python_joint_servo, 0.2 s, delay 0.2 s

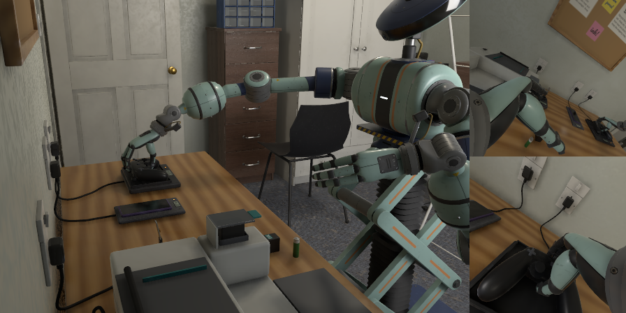R joints 91 29 -123 33 -54 29 175, 802 -379 52, 12 5 -99, 99 1 12, 54, tips 15 11 124, 21 80 125, 4 80 125, -12 80 122. L joints 13 29 28 129 71 -80 56, 485 290 240, 30 -87 -39, -95 -30 -5, 96, tips 15 12 123, 21 -106 124, 4 -106 125, -13 -107 122. Torso joints 273. Camera 1017 1032 552, -35 -88 -31, -93 37 0
right.servo_j([1.594, 0.506, -2.153, 0.568, -0.942, 0.514, 3.048])
right.gripper.move(0.054)
right.move_thumb(0.015, 0.011, 0.124)
right.move_index(0.021, 0.080, 0.125)
right.move_middle(0.004, 0.080, 0.125)
right.move_ring(-0.012, 0.080, 0.122)
left.servo_j([0.227, 0.507, 0.492, 2.246, 1.243, -1.402, 0.980])
left.gripper.move(0.096)
left.move_thumb(0.015, 0.012, 0.123)
left.move_index(0.021, -0.106, 0.124)
left.move_middle(0.004, -0.106, 0.125)
left.move_ring(-0.013, -0.107, 0.122)
torso.move(0.273)

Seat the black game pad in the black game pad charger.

right.servo_j([1.593, 0.506, -2.152, 0.566, -0.941, 0.516, 3.045])
right.gripper.move(0.057)
right.move_thumb(0.015, 0.009, 0.125)
right.move_index(0.021, 0.082, 0.125)
right.move_middle(0.004, 0.081, 0.125)
right.move_ring(-0.012, 0.081, 0.122)
